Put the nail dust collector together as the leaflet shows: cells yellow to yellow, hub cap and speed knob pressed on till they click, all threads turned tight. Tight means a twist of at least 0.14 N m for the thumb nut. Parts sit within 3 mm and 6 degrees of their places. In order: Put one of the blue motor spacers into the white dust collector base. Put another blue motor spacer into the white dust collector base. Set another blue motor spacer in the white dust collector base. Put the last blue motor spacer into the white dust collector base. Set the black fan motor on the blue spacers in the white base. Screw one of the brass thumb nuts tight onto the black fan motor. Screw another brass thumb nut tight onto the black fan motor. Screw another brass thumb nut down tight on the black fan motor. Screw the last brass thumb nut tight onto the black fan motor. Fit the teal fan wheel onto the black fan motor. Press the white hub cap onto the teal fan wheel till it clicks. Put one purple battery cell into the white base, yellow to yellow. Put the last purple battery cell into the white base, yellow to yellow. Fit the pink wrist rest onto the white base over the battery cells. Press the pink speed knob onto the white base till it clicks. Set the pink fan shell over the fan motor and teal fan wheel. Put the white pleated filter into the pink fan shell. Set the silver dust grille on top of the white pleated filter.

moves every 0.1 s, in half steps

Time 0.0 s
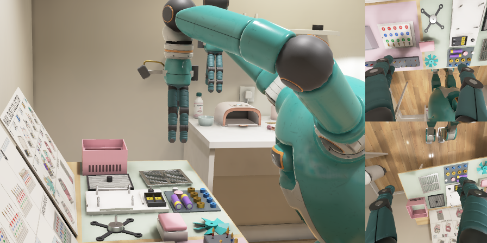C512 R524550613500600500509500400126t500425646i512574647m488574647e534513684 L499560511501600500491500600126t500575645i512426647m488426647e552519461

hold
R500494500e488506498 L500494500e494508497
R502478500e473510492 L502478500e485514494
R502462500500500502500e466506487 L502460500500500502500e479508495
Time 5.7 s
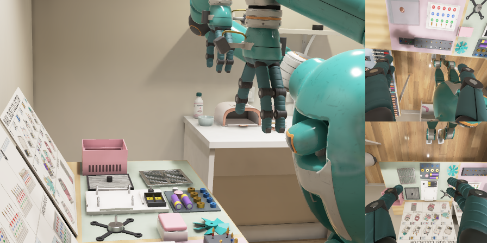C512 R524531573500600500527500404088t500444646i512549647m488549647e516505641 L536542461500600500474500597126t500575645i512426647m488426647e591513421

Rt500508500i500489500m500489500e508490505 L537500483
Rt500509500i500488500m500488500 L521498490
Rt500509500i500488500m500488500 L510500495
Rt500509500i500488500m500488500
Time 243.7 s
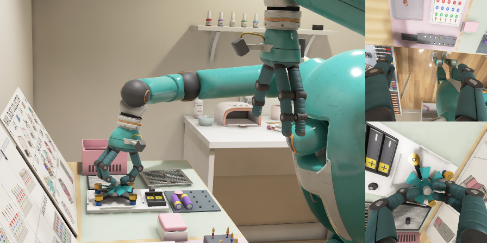C512 R464608554483598487424479438021t500480629i512518631m488519631e505554630 L541542459501600501474500597126t500575645i512426647m488426647e597514420

R500490500506500494500
R500480500509500489500
R498466498513502483500
R498460498514502479500
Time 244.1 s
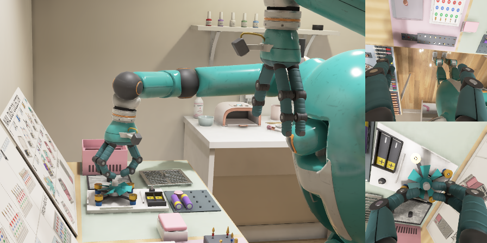C512 R464604555491599493423489437021t500480630i512518631m488519631e504551625 L541542459501600500474500597126t500575645i512426647m488426647e597514420

R498466498513500483500
R500478498509500489500
R500490498506500494500
hold
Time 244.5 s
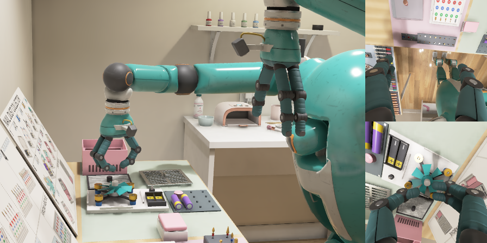C512 R464599554501600501422501437021t500480630i512518631m488519631e502548618 L541542459501600500474500597126t500575645i512426647m488426647e597513420

R500500500
hold
Rt500499501i500501501m500500501
Rt500491508i500508507m500508507
Rt500475516i500528516m500527516
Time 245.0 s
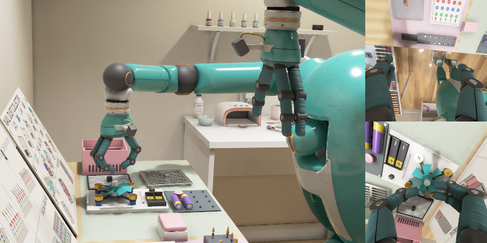C512 R464599554501600501422501437026t500478632i512520633m488521633e502548618 L541542459501600501474500597126t500575645i512426647m488426647e597514420

Rt500458516i500542516m500542516
Rt500455508i500545508m500545508
Rt500472501i500530500m500530500
Rt500485497i500515497m500515497
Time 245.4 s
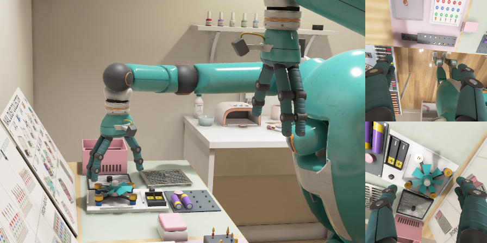C512 R464599554501600501422501437125t500429647i512571648m488571648e502548618 L541542459501600501474500597126t500575645i512426647m488426647e597514420

hold
hold
R510502501500492500500t500506500i500494500m500494500
R526506500500482500500t500512500i500487500m500488500
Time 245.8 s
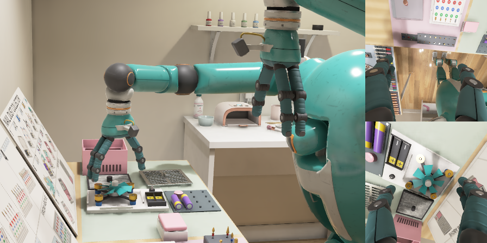C512 R465599554501600501425501434124t500429646i512570647m488570647e502548618 L541542459501600501474500597126t500575645i512426647m488426647e597514420

R548512498500468500500t500512500i500488500m500488500
R570518499500452500500t500509500i500489500m500489500
R592524499500436500500t500506500i500488500m500489500
R608528498500426498500t500505500i500488500m500489500e509512535
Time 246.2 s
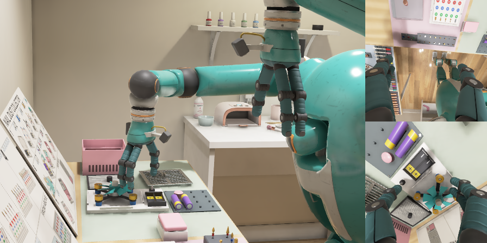C512 R482603554499600500457500410096t500441646i512554647m488555647e504551625 L541542459501600501474500597126t500575645i512426647m488426647e597514420

R616528499500422498500t500505499i500488500m500489500
R614528499500422498500t500507499i500495500m500496500
R600526499500430498500t500508500i500495500m500495500
R582520498500442498500t500509500m500496500
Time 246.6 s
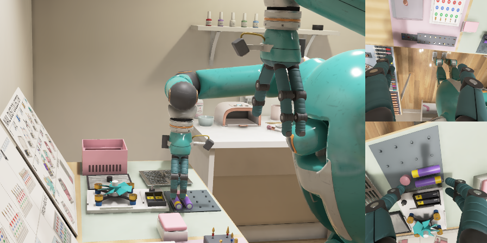C512 R505609554499600500510500400080t500449646i512545647m488547647e505554629 L541542459501600501474500597126t500575645i512426647m488426647e597514420

R556512498500460498500t500500501i500497500m500497500
R534510499500478498500t500508500i500490499m500490499
R516506501500490498500t500503500i500499500m500499500
Rt500501499m500499500
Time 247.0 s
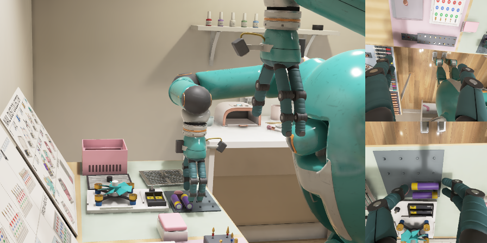C512 R511611554500600500525500403068t500455646i512539646m488541646e505556629 L541542459501600501474500597126t500575645i512426647m488426647e597514420

Rt500500499i500505500m500503500
hold
Rt500501500
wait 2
R498502498
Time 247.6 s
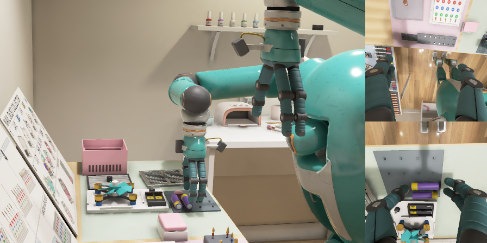C512 R511611554500600499525499403072t500455645i512544646m488544646e505556629 L541542459501600501474500597126t500575645i512426647m488426647e597514420

R498506498
R498508498
R500508500
R500512500
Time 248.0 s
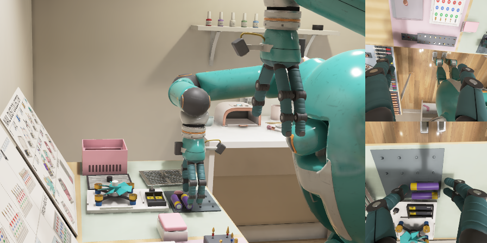C512 R511612554500600500525499403072t500455645i512544646m488544646e505557629 L541542459501600501474500597126t500575645i512426647m488426647e597514420

R500518500
R500516500
R500510500
hold
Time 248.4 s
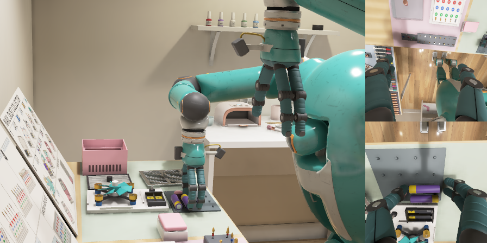C512 R511615554500600499525499403072t500455645i512544646m488544646e506558629 L541542459501600501474500597126t500575645i512426647m488426647e597514420

hold
hold
Rt500509500i500491500m500491500
Rt500502500i500498500m500498500
Rt500506500i500495500m500496500
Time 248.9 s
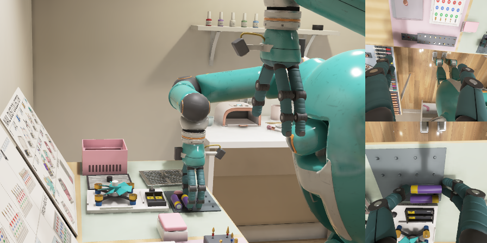C512 R511615554500600499525499403065t500458645i512541646m488540646e506558629 L541542459501600501474500597126t500575645i512426647m488426647e597514420

Rt500509499i500493500m500493500
R500498500t500511498i500492499m500491499
R500492500t500510498i500492499m500490499
R498480500t500510499i500494500m500488499
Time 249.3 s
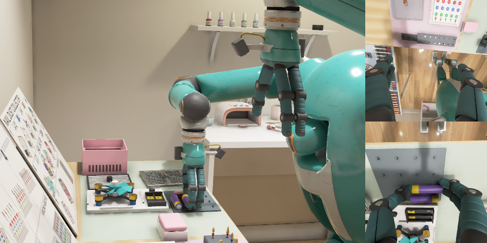C512 R511615554500600499525499403057t500463645i512534646m488540647e506558629 L541542459501600501474500597126t500575645i512426647m488426647e597514420

R492466501i500496500m500487499
R478462502i500497500m500486498
R458468501
R442482502500502500500
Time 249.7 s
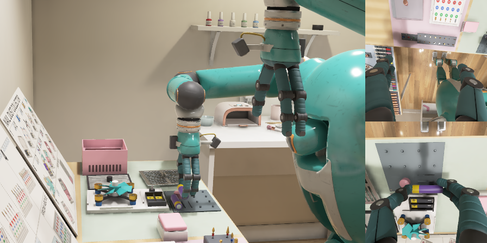C512 R506607554500600499525499403054t500463645i512529646m488540647e505554629 L541542459501600501474500597126t500575645i512426647m488426647e597513420

R434494503500504500500
R442504502
R460508503
R478508502
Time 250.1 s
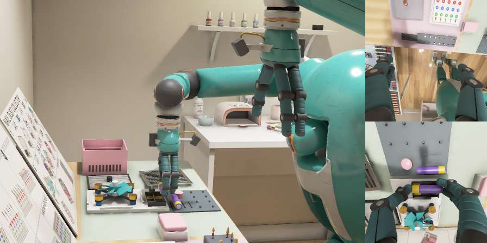C512 R494608554501600499523499403054t500463645i512528646m488540647e505553629 L541542459501600501474500597126t500575645i512426647m488426647e597514420

R492506501
R498502500
hold
hold
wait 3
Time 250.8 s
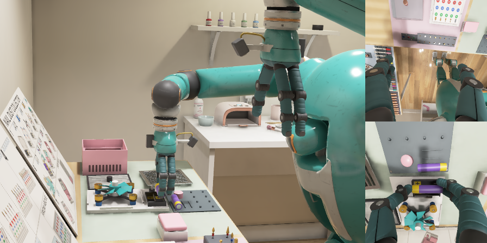C512 R493608555500600499523499403054t500463645i512528646m488540647e505553629 L541542459501600501474500597126t500575645i512426647m488426647e597514420

R500500500502502502500
R500500500506502502500
R500502500506500500500
R500506500504500500500
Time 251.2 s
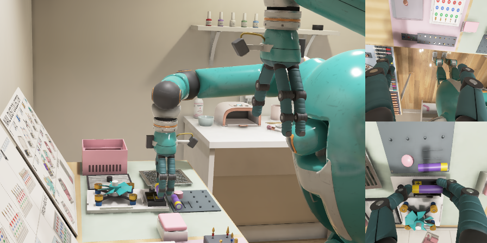C512 R493609555500600503523503403054t500463645i512528646m488540647e505553628 L541542459501600501474500597126t500575645i512426647m488426647e597514420

R500508500
R500510500
R500510500
R500510500
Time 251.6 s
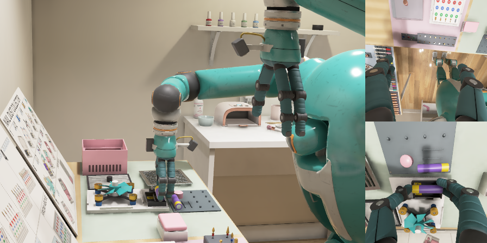C512 R493611555500600503522503403054t500463645i512528646m488540647e505554627 L541542459501600501474500597126t500575645i512426647m488426647e597514420

R500510500e500498500
R500510500
R500508500
R500510502
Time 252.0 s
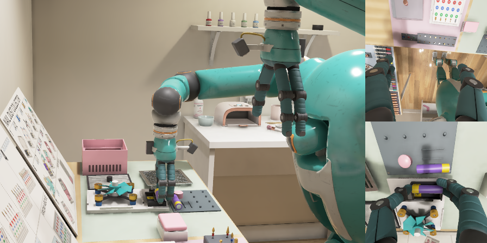C512 R493612554499600503522503403054t500463645i512528646m488540646e505554627 L541542459501600501474500597126t500575645i512426647m488426647e597513420

R500500500m500488499
R500498502
Rm500486499
R500500500
hold
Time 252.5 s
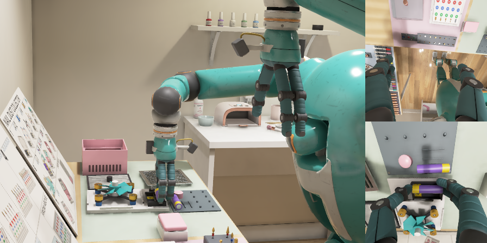C512 R493612555500600503522503403054t500464645i512528646m488540646e505554627 L541542459501600501474500597126t500575645i512426647m488426647e597513420

hold
Rt500506499m500490499
Rt500502500m500497500
Rt500499500i500501500m500501500
Rt500498500i500503500m500502500
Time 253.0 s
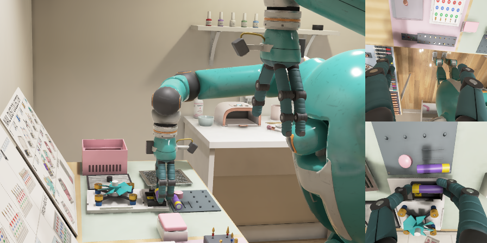C512 R493612555500600503522503403056t500462646i512529646m488542647e505554627 L541542459501600501474500597126t500575645i512426647m488426647e597513420

Rt500497500i500504500m500503500
Rt500496500i500506500m500504500
Rt500494500i500512501m500507500
Ri500511501m500504500
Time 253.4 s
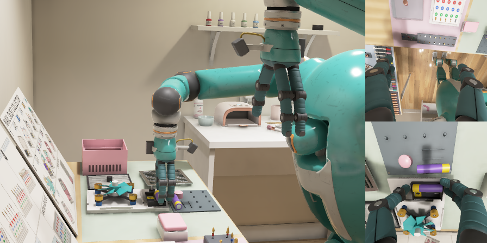C512 R493612555500600503522503403068t500457646i512538646m488547647e505554627 L541542459501600501474500597126t500575645i512426647m488426647e597513420

Rm500500501
Rm500496500
R500498500
R500492500i500501500
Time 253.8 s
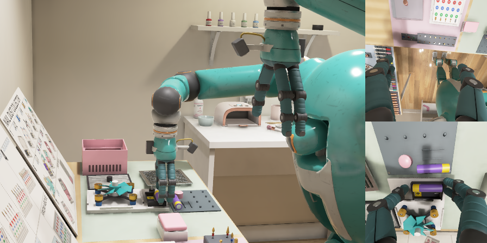C512 R493612555500600503522503403071t500456646i512543647m488544647e505554627 L541542459501600501474500597126t500575645i512426647m488426647e597513420

R502486502500498500500
R510482501498494500500
R520484499498486498500
R534494497498476498500
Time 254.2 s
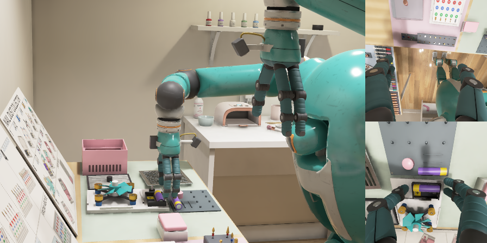C512 R496608555500600502530502405071t500455646i512543647m488544647e505553628 L541542459501600501474500597126t500575645i512426647m488426647e597513420

R542504497498470500500
R536512497498474500500
R524512498498482498500
R512508499
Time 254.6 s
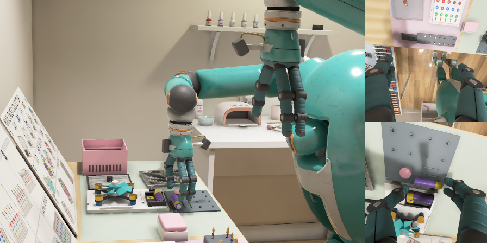C512 R503610554500600500545500411071t500455646i512543647m488544647e505554629 L541542459501600501474500597126t500575645i512426647m488426647e597513420

hold
hold
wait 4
R502504498500502500500
R506506496500504500500
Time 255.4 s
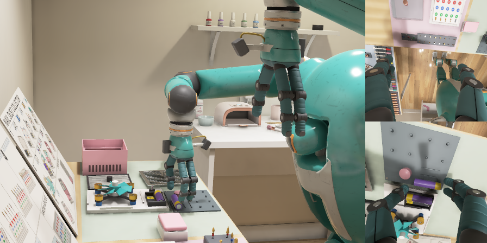C512 R503611554500600500545500411071t500455646i512543647m488544647e505554629 L541542459501600501474500597126t500575645i512426647m488426647e597513420

R504508496
R502508498
R500514500
R500518500
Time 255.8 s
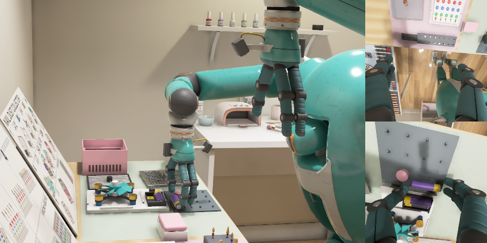C512 R504613553500600500544500410071t500455646i512543647m488544647e505556629 L541542459501600501474500597126t500575645i512426647m488426647e597513420

R500516500
R500510500
hold
hold
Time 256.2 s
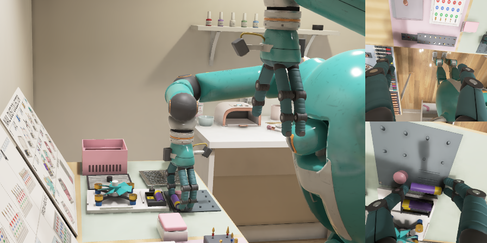C512 R504615553500600500544500410071t500455646i512543647m488544647e505557629 L541542459501600501474500597126t500575645i512426647m488426647e597513420

hold
Rt500508500i500492500m500492500
Rt500502500i500498500m500498500
Rt500506500i500496500m500496500
Rt500505500i500495500m500495500
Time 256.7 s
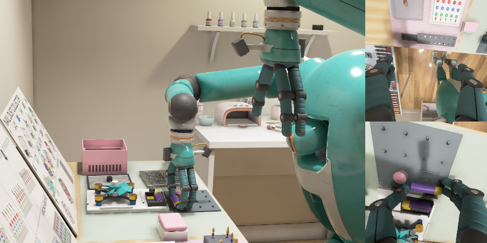C512 R504615553500600500544500410063t500460646i512539647m488540647e505557629 L541542459501600501474500597126t500575645i512426647m488426647e597513420

hold
Rt500499500i500495500m500500499
Rt500503500i500499500m500497500
Rt500508498i500497499m500494499
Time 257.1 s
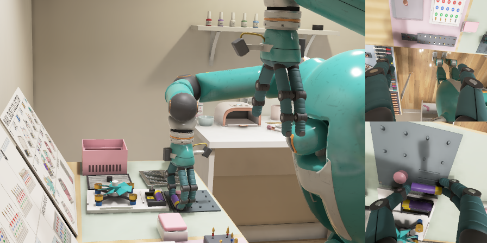C512 R504615553500600500544500410059t500461646i512534647m488540646e505557629 L541542459501600501474500597126t500575645i512426647m488426647e597513420

Rt500512498i500495499m500491499
Rt500510498
R500496500500504500500t500510499i500495499m500488499
R498486500500514500500m500487499
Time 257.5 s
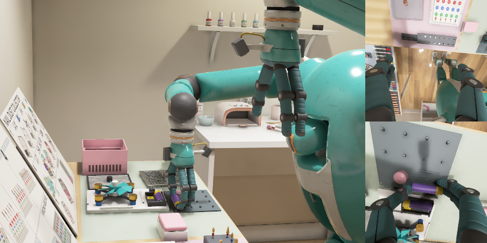C512 R504615553500600500541500409054t500464645i512529646m488541646e505557629 L541542459501600501474500597126t500575645i512426647m488426647e597513420

R494472498500530500500i500497500m500486499
R490460499500548500500
R486462499500566502500
R484476499500584500500
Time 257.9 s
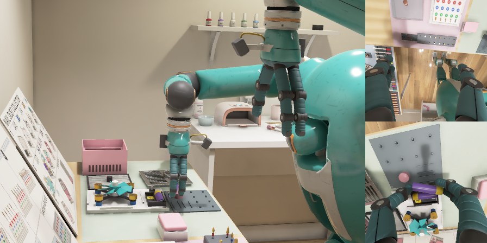C512 R501607553500600500502500400053t500464645i512527646m488541647e505554628 L541542459501600501474500597126t500575645i512426647m488426647e597513420

R482488497500592500500e498494496
R480496498500596500500
R480498498498596502500
R482500499498596502500
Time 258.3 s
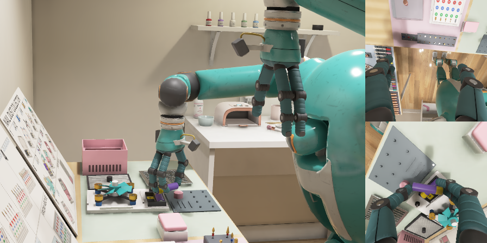C512 R497606553500600500436500423053t500464645i512527646m488541647e505554627 L541542459501600501474500597126t500575645i512426647m488426647e597513420

R480500499500598502500
R482500499500598500500
R482500497498596500500
R482500497498596502500e500502496
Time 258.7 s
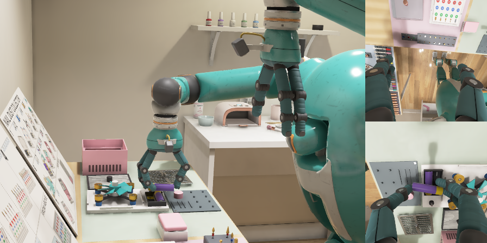C512 R493606552501600500403500476053t500464645i512527646m488541647e505557626 L541542459501600501474500597126t500575645i512426647m488426647e597513420

R480500498500598502500e500500494
R480500498500598502500e500504494
R482500499498596500500e500508494
R482500499498596500500e500508494
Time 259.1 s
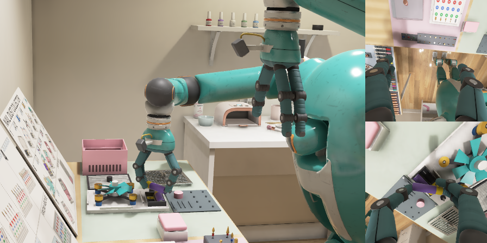C512 R489606552500600499416501554053t500464645i512527646m488541647e505557625 L541542459501600501474500597126t500575645i512426647m488426647e597514420

R482500499500588502500
R486502497500576502500
R488506497500558500500
R492512501500538500500
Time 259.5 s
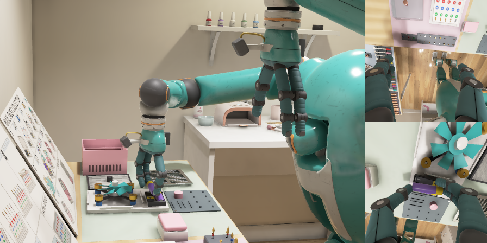C512 R486607551500600500451500587053t500464645i512527646m488541647e505559624 L541542459501600501474500597126t500575645i512426647m488426647e597513420

R496512502500520500500
R500506500
hold
R500500498500500500500
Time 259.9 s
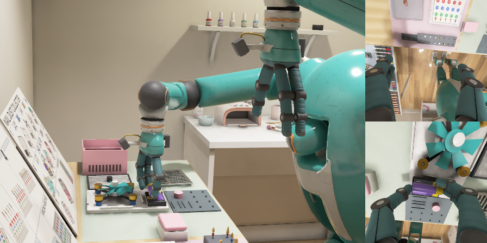C512 R485609552500600500459500591053t500464645i512527646m488541647e505560624 L541542459501600501474500597126t500575645i512426647m488426647e597513420

hold
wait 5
R498502500
R498506500
R500508500
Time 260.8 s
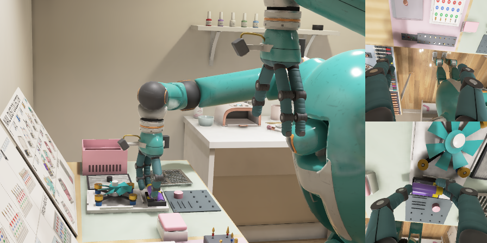C512 R485609552500600500459500591053t500464645i512527646m488541647e505561623 L541542459501600501474500597126t500575645i512426647m488426647e597513420

R500508500
R500510500
R500510500
R500510500
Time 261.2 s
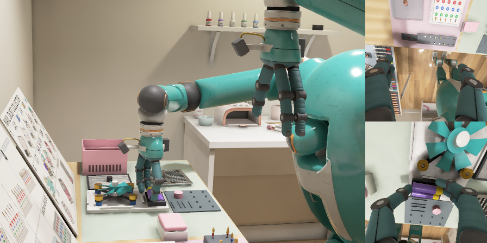C512 R485611551500600500459500591053t500464645i512527646m488541647e505562623 L541542459501600501474500597126t500575645i512426647m488426647e597514420

R500508500
R500510500
R500510500t500508499i500501500m500488499
R500500500
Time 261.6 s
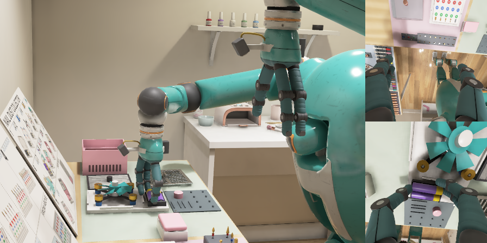C512 R485612551500600500459500591053t500464645i512527646m488541647e506562623 L541542459501600501474500597126t500575645i512426647m488426647e597513420

hold
hold
hold
hold
hold
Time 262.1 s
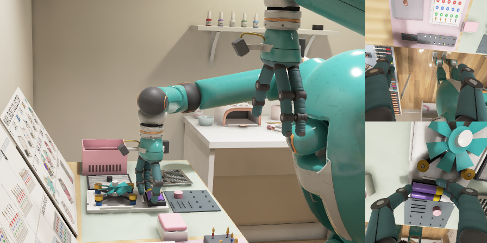C512 R485612551500600500459500591054t500464645i512528646m488541647e505562623 L541542459501600501474500597126t500575645i512426647m488426647e597514420

Rt500506499m500490499
Rt500502500m500496500
Rt500499500m500501500
Rt500498500i500502500m500502500
Rt500497500i500504500m500503500
Rt500496500i500505500m500504500
Rt500493500i500513501m500507500
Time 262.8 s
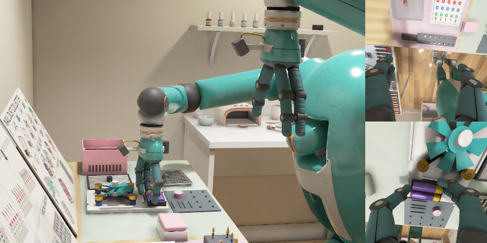C512 R485612551500600500459500591060t500461646i512531646m488544647e505562623 L541542459501600501474500597126t500575645i512426647m488426647e597514420

Ri500512501
Rm500501500
Rt500499500i500505500m500497500
R500498500m500494500
